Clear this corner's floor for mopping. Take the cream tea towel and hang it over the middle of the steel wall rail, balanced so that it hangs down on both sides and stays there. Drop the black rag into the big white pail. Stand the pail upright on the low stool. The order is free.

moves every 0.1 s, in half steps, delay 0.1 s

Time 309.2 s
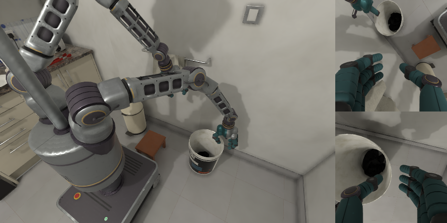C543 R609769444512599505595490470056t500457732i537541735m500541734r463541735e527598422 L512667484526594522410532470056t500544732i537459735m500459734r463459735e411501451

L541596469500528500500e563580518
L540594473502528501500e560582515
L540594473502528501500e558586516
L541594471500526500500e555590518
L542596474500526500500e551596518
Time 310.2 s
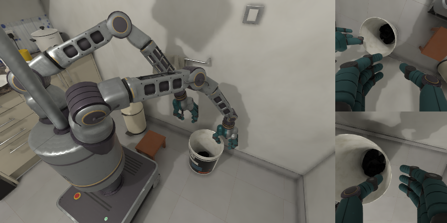C543 R609769444512599505595490470056t500457732i537541735m500541734r463541735e527598422 L533720469525596511404523515056t500544732i537459735m500459734r463459735e439547460

L526602483501516496500
L521604486501514496500
L518604489501512496500
L513604494501508496500
L508600496502504494500
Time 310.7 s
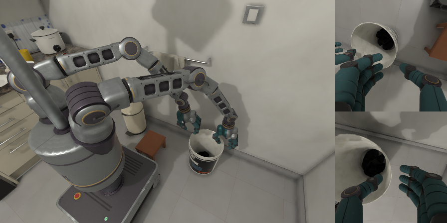C543 R609769444512599505595490470056t500457732i537541735m500541734r463541735e527598422 L539748465524597507406521528056t500544732i537459735m500459734r463459735e445576461

L505584497e503592490
L502568501502502494500e498578493
L501550503
L499536502
L499516502
